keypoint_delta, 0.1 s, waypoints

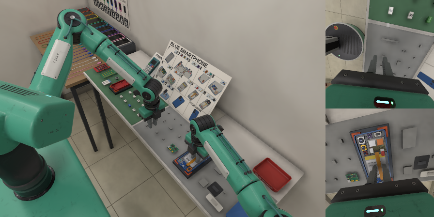R 145 805 498, -1 100 0, 62 0 -79, 16. L -42 774 657, -1 100 0, 79 1 62, 17. Base. Camera 839, 1 71 70, 100 -1 0

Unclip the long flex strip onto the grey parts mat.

R501502500503499494494500506 L500500500 B500500500
